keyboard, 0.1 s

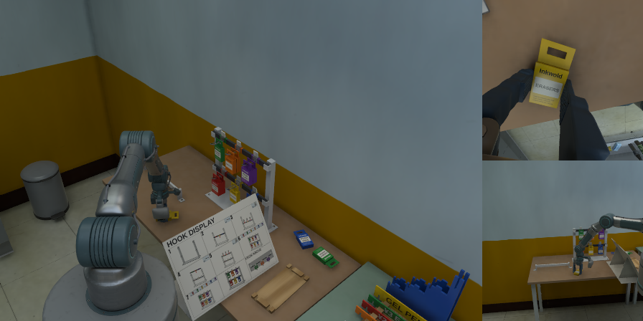R -338 1225 1395, 0 100 0, 14 0 -99, 49. Base. Camera 1240, 0 55 84, 100 -1 0

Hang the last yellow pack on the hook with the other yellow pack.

> r7 x4
